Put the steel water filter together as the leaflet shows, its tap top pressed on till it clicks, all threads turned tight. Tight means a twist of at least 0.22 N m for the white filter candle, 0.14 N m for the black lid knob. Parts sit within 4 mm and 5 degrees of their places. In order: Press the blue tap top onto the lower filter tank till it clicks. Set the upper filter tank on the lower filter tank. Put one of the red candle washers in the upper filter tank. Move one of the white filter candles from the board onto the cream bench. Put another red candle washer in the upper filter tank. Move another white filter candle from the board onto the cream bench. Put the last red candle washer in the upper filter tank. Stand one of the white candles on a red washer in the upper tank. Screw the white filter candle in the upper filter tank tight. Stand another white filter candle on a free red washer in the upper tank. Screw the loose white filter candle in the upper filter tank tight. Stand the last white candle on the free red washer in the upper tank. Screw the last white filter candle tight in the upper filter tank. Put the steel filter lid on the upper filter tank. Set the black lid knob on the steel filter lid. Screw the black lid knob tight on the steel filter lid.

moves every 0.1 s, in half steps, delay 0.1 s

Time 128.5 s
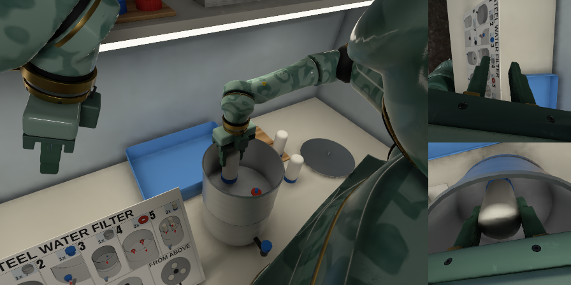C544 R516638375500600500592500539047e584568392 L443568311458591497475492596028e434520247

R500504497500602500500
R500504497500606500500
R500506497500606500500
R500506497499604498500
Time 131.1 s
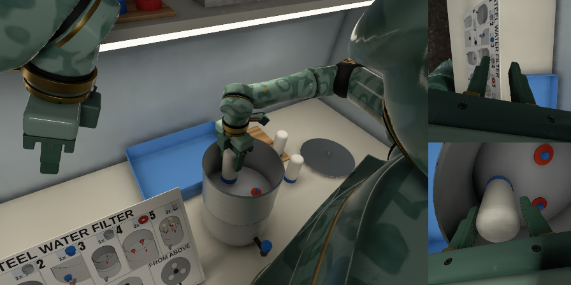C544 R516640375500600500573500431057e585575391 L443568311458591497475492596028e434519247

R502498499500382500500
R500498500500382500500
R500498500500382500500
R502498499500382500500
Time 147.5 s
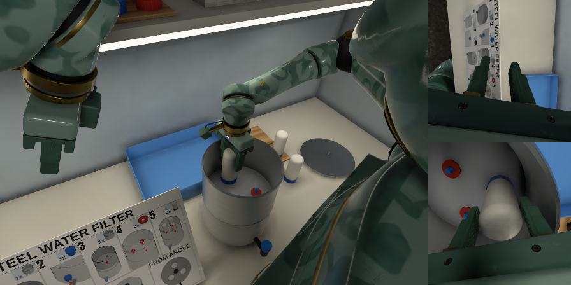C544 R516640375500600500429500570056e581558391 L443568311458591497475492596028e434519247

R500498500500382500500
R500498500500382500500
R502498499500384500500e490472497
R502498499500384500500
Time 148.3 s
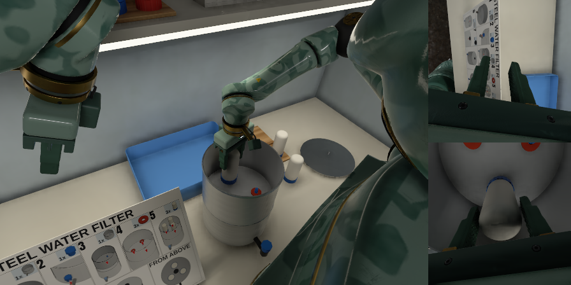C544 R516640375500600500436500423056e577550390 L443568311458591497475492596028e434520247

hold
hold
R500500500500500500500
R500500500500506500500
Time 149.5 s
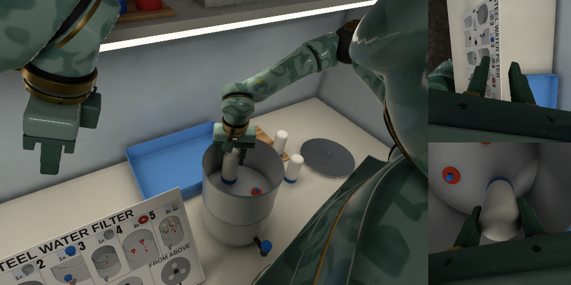C544 R515640375500600500403500526048e580556391 L443568310458591497475492596028e434520247

R503512500500614500500
R503512500500612500500
R504512499500612500500
R504512499500614500500
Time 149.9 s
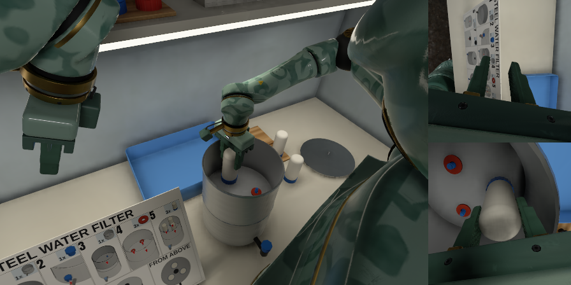C544 R515640375500600500454500589048e581560392 L443568310458591497475492596028e434520247

R503512498500612500500
R505512496500614500500
R505512496500612500500
R504512495500614500500
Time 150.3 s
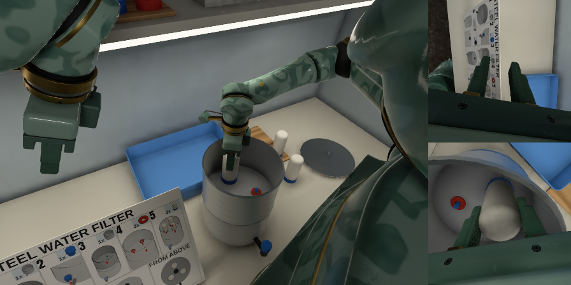C544 R515640376500600501535500594048e583565392 L443568311458591497475492596028e434520247

R504512495500614500500e506526498
R504510495498614501500e506522498
R502510493498614501500
R502510493499612498500
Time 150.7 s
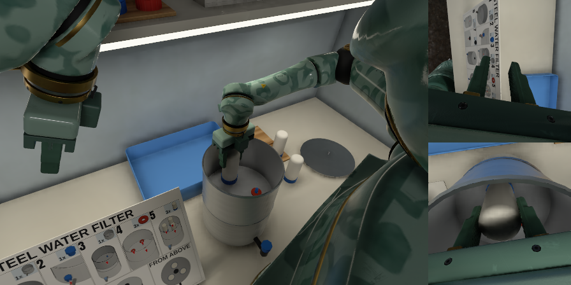C544 R516640376500600501593500537048e584569391 L443568311458590497475492596028e434520247

R501510494497612500500
R501510494497612500500
R500510493498612501500
R500510493498596501500
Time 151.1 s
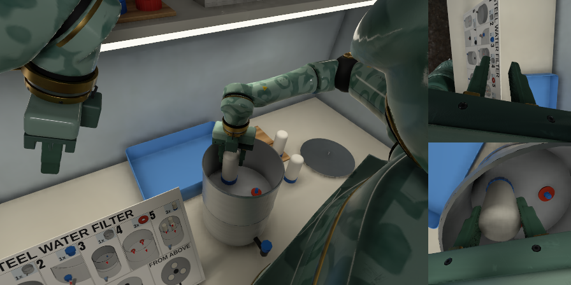C544 R516640376500600501590500457048e585574391 L443568311458590497475492596028e434519247

R498510494498554501500
hold
hold
hold
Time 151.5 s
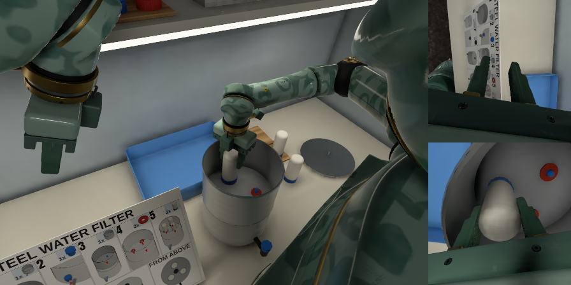C544 R516640376500600501577500437047e585576390 L443568311458590497475492596028e434519247

R498510494498520501500
R498512494498542501500
R498514494498546501500
R496516495498540501500
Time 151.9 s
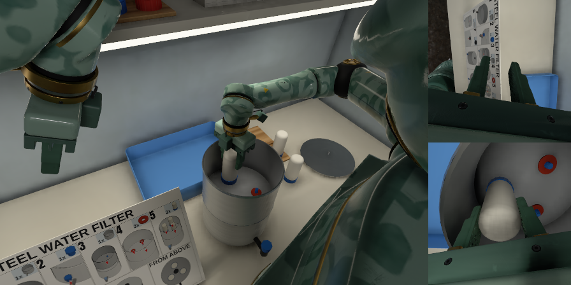C544 R516640376500600501561500421048e586578390 L443568310457590497475492596028e434519247

R496516495498534501500
R496516495500526500500
R496516495499514498500
hold
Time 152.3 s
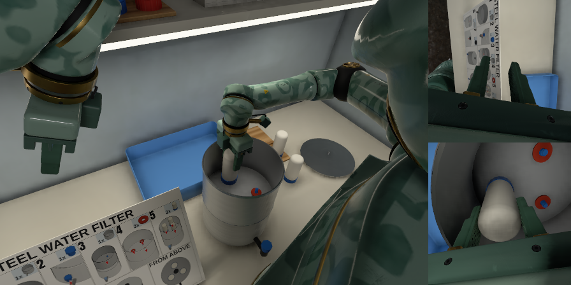C544 R516641375501600501546500411048e585579390 L443568310458590497475492596028e434519247

hold
R498508497498502501500
R498502497498502501512
R498500497
hold
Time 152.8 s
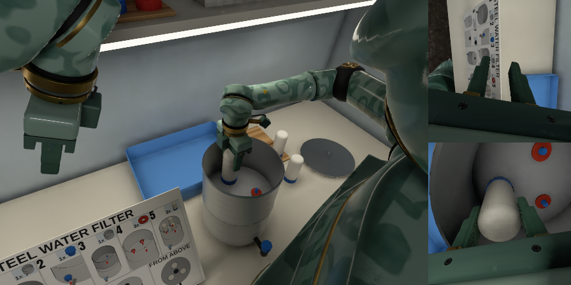C544 R516641375501600500545500411060e585580390 L443568311458591497475492596028e434520247

hold
R502498499
hold
hold
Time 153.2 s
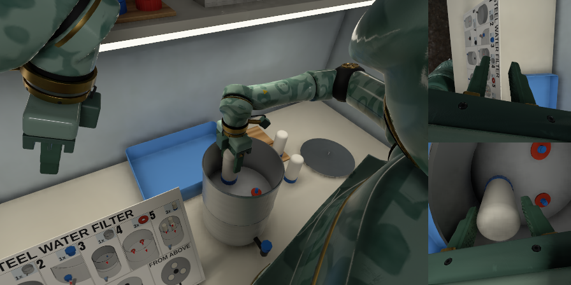C544 R516641375500600500545500411060e586580390 L443568311458590497475492596028e434519247

R500472500
R502442499
R504414499500498500500
R512404503500494500500
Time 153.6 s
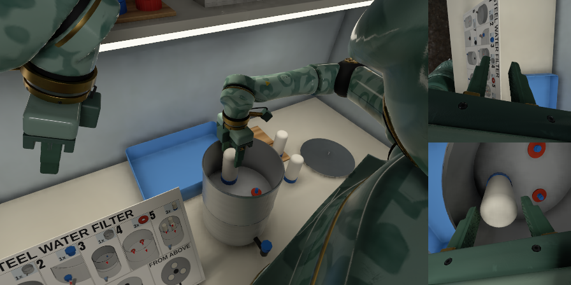C544 R516629375500600500545500411060e586574391 L443568311458591497475492596028e434519247

R545428519500474500500
R579466535499454498503
R600490545499444498500
R601498546500442500503
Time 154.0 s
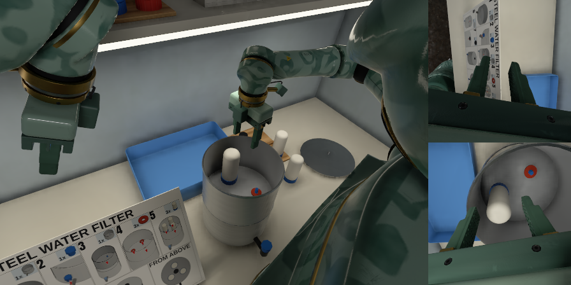C544 R530619381500600500569500427063e602566390 L443568311458591497475492596028e434520247

R600502545500440500500
R598502543500440500500
R598502543500442500500
R598504543500442500500
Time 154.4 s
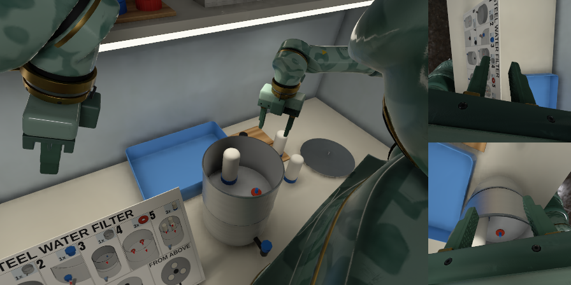C544 R552620391499600500593501464064e624563383 L443568310458591497475492596028e434520247

R598508546500442500500
R598514546502442499504
R593536543502444499500
R581562537500450500500
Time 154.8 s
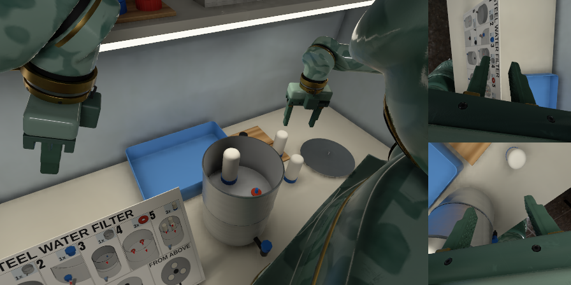C544 R573624401499600500600501505068e639563372 L443568310458591497475492596028e434519247

R559588528500464500500
R535604516502478499500
R515612506502490499500
R503606500
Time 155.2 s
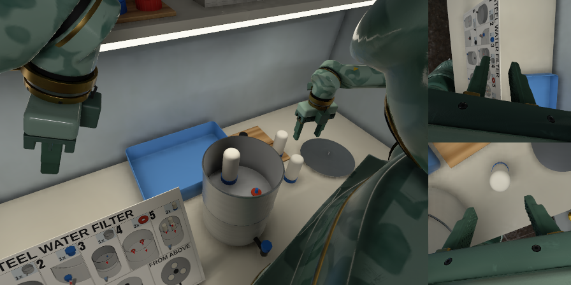C544 R582645405500600499597500524068e640565371 L443568311458591497475492596028e434519247

R499588498
R499562498501500502500
R499530498
hold
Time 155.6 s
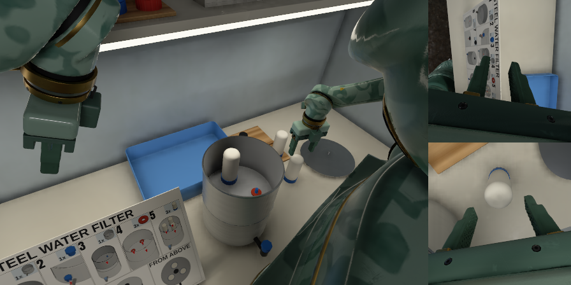C544 R582659405500600499597500525068e636568374 L443568311458590497475492596028e434519247

R499500498
hold
R500504500
R498522501
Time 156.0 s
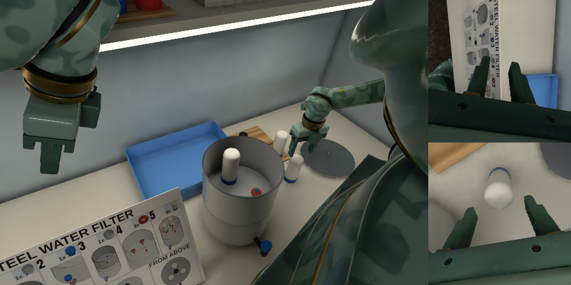C544 R582660405500600500597500525068e636568374 L443568311458590497475492596028e434519247

R497546502
R498560501502500499500
R498560501
R500550500
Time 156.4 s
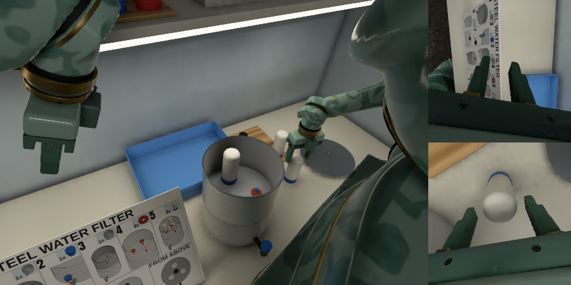C544 R582671405500600500597500525068e631572377 L443568311458591497475492596028e434519247

R500536500
R502518499
R500506500
R500500500
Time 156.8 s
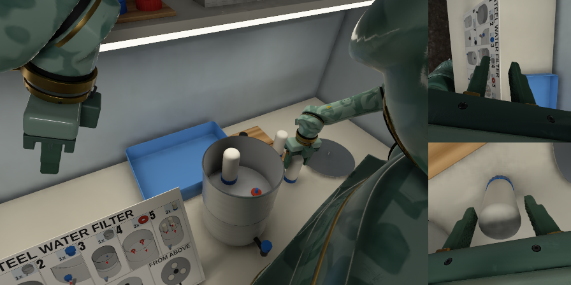C544 R582676405500600500597500525068e629575378 L443568311458590497475492596028e434519247

hold
R502498499500500500460
R500498500500500500460
R500500500500500500460
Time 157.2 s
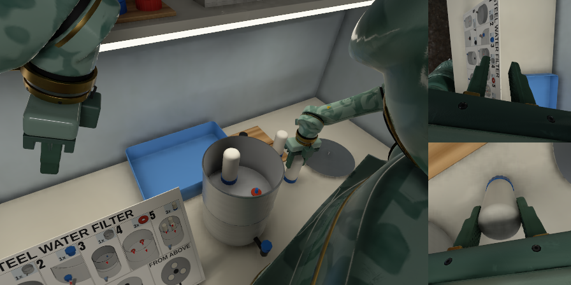C544 R582676405500600500597500525048e629575378 L443568311458590497475492596028e434519247

R500500500500500500490
R500500500500500500490
R500500500500500500490
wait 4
R500470500
R500438500
R500404500
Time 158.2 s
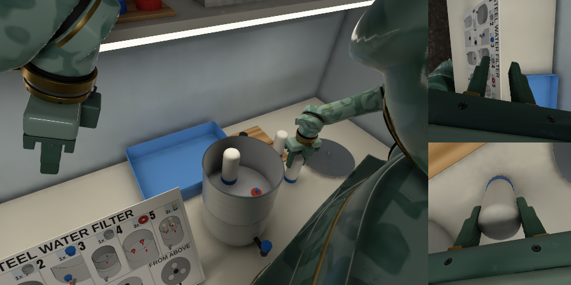C544 R582672406500600500597499525047e632572377 L443568311458591497475492596028e434519247

R500384497
R500374497
R498374497500498500500
R489376488500494500500
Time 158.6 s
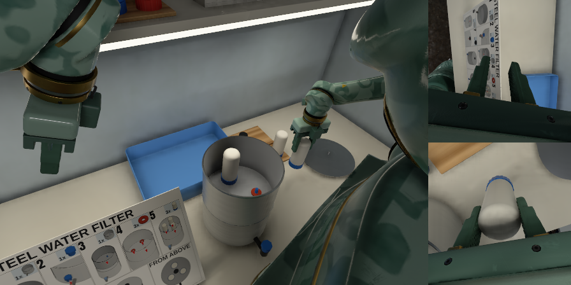C544 R582645405500600501597500525047e640565371 L443568311458590497475492596028e434519247

R479378476500490500500
R467386460499484498500
R454396447497478500500
R442412436498474501500
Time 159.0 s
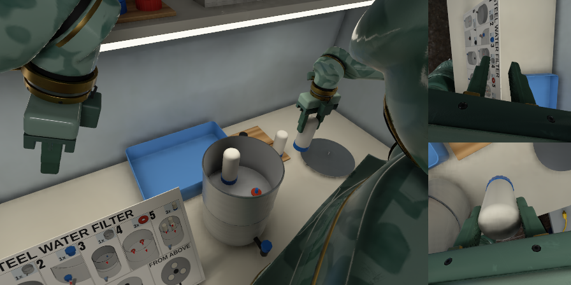C544 R576623399500600501594499533047e641562370 L443568311458590497475492596028e434519247

R433422425500470500500
R431430422500468500500
R429432421500466500500e436488548
R428432419497466500500e422480552
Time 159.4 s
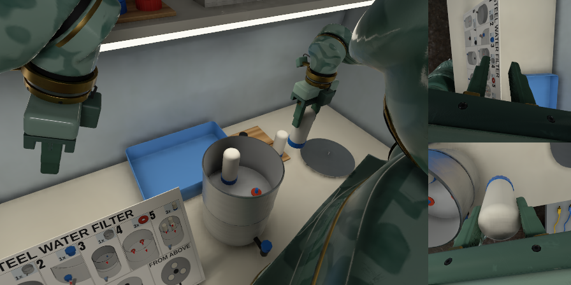C544 R562607384500600501585500553047e631561378 L443568311458590497475492596028e434519247

R427434417499466498500e407474553
R425448414500464500500
R425472414498464501500
R440526428498472501500
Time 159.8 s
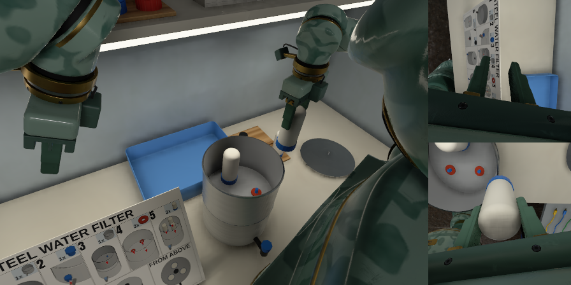C544 R546595366500600501568500573047e609556388 L443568311458590497475492596028e434520247

R458578452498480501500
R478608474
R494610489498496501500
R501592494
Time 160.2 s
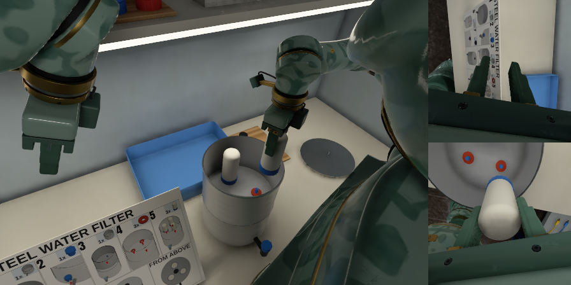C544 R538612357500600500559500581047e602566390 L443568311458591497475492596028e434520247

R500566497
R499534498
hold
hold
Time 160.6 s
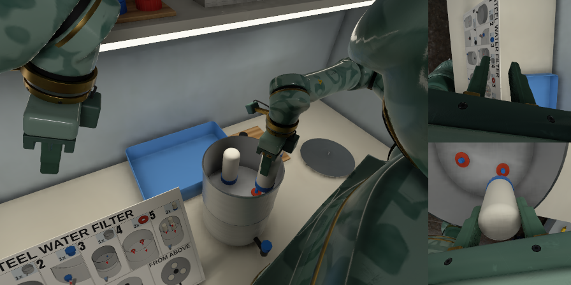C544 R538624357500600500559500581047e602571390 L443568311458591497475492596028e434520247

hold
R494518515
R487536530
R491544527
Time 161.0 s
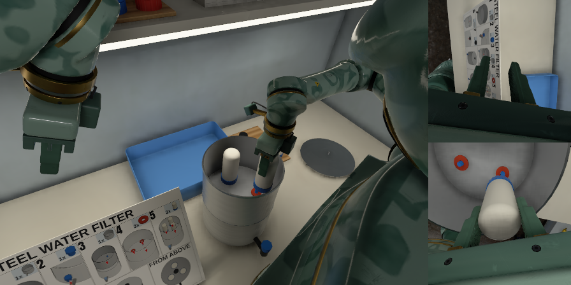C544 R537628360500600500559500581047e603572390 L443568310458591497475492596028e434520247

R494544515
R496534505
R500522500
R502518499
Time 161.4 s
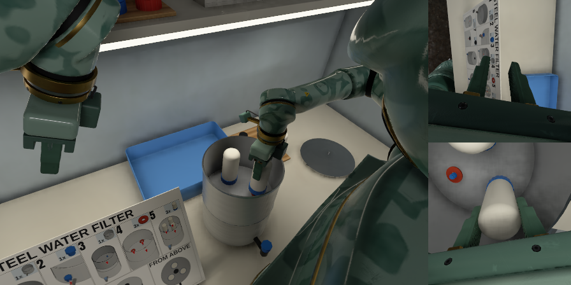C544 R536636363500600500559500581047e603576389 L443568311458591497475492596028e434520247

R502516499
R500508500
R499502498
hold
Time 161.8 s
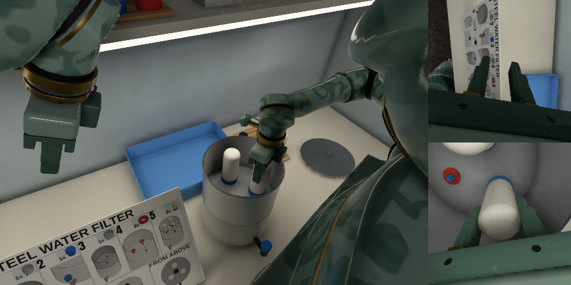C544 R536638363500600500559500581048e603577389 L443568311458590497475492596028e434520247

hold
R500498500
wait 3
R499500498500516500506
R499500498500538500500
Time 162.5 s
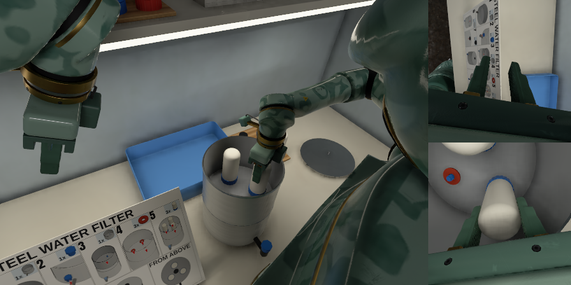C544 R536638363500600500560500580047e603577389 L443568311458590497475492596028e434520247

R499502498500566500500
R499502498500588500500
R499502498500598500500
R499504498500602500500
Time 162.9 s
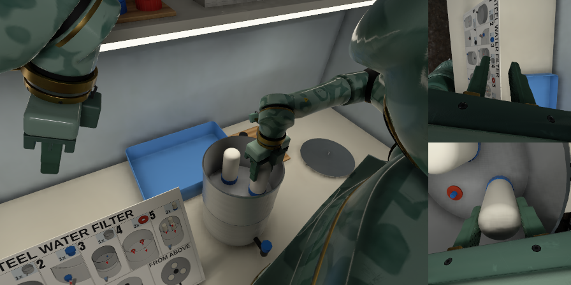C544 R536638363500600500592500539048e604581388 L443568311458590497475492596028e434520247

R498504497500602500500
R498506497500600500500
R498506497498600501500
R498508497498602501500
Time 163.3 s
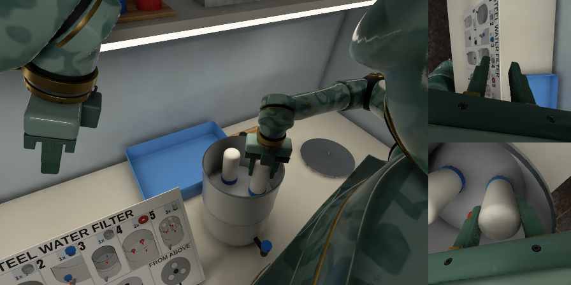C544 R536639363500600501594500465048e604586386 L443568311458590497475492596028e434520247

R496508498498602501500
R496510498498602501500
R496510498498600501500
R496510498498594501500
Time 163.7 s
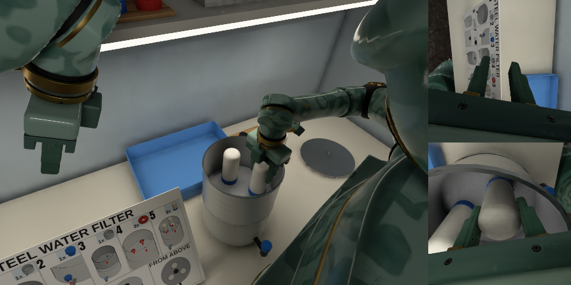C544 R537639363500600501545500411048e604591384 L443568310458590497475492596028e434520247

R496510498498560501500
R496508498500522500500
hold
hold
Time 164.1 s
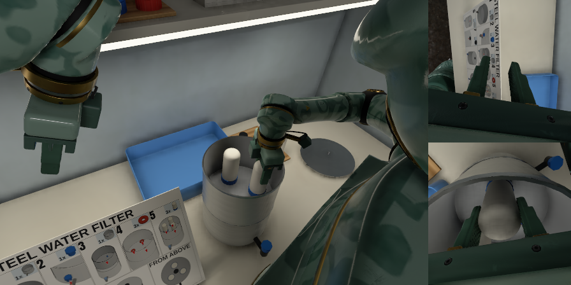C544 R537639363500600501510501401048e604593383 L443568310458590497475492596028e434520247

R497498500
hold
hold
hold
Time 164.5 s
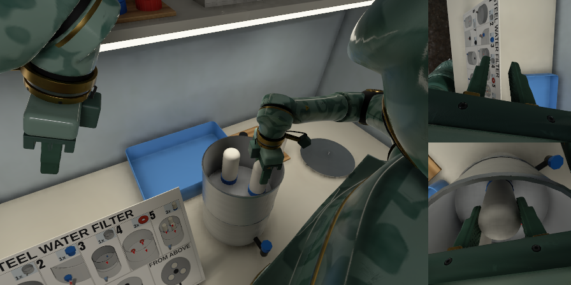C544 R536639363500600501510500401048e604593383 L443568310458590497475492596028e434520247

R500498500
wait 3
R499498498500500500510
R500498497500500500509
R502500499
R500504500500470500500
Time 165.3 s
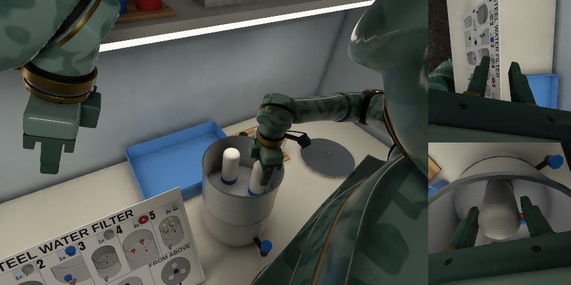C544 R536638363500600501510500401057e604593383 L443568311458591497475492596028e434520247

R499508498500424500500
R499506498500394500500
R500502500500386500500
R502500499500386500500
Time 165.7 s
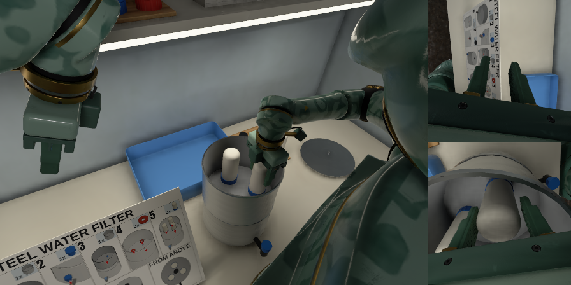C544 R536640363500600500563500422057e604589385 L443568311458590497475492596028e434520247

R502498499500384500500
R502498499498384501500
R500498500498384501500
R500498500501386502500
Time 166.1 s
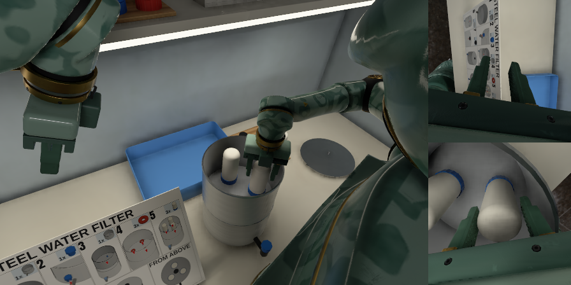C544 R536640363500600500600500498057e604583387 L443568311458590497475492596028e434520247

R500498500501386502500
R502498499500384500500
R502498499500384500500
R500498500500384500500
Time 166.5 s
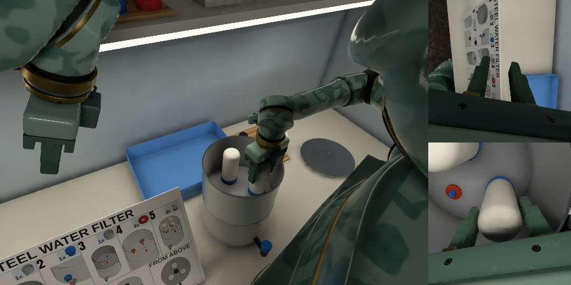C544 R536640363500600500567500574057e603578389 L443568311458590497475492596028e434520247

R502498499500386500500
R502498499500386500500
R502498499498384501500
R500498500498384501500
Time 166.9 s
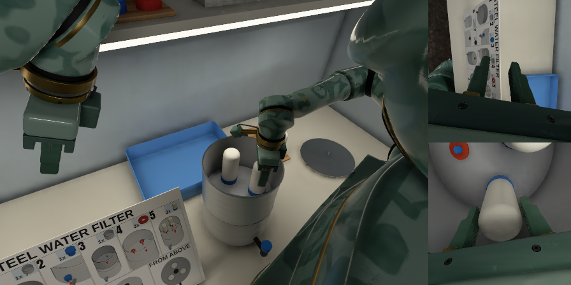C544 R536639362500600500488500599057e602573390 L443568311458590497475492596028e434520247

R501498502500384500500
R500498500500384500500
R500498500500384500500
R502498499500384500500
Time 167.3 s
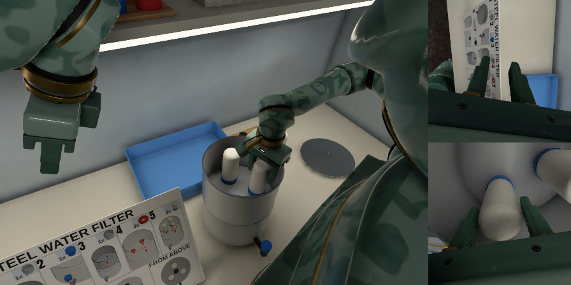C544 R536639363500600500417500556057e601569390 L443568311458590497475492596028e434520247

R502498499500386500500
R500498500500386500500
R500498500500386500500
R500496500500384500500e488470501
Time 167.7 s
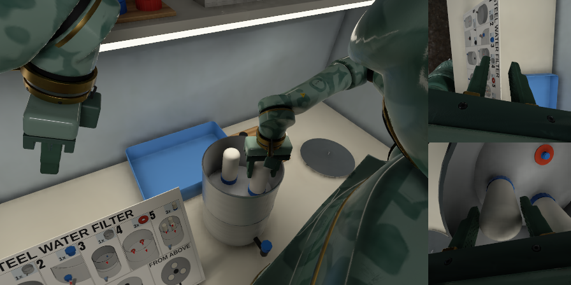C544 R536639363500600500407500463057e599564391 L443568311458590497475492596028e434520247

R502496499500386500500
R502498499500414500500
R500500500499462498487
R500500500499492498500
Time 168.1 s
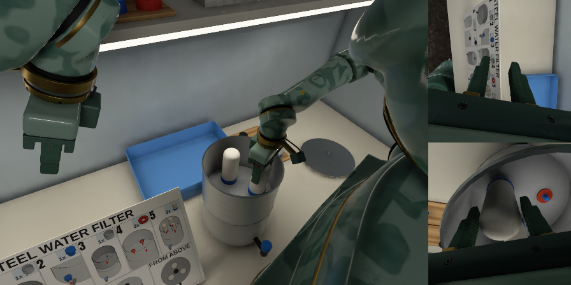C544 R536639362500600501444501417057e598560391 L443568310458590497475492596028e434519247

hold
hold
hold
R500500500500512500496
R500504500500528500500
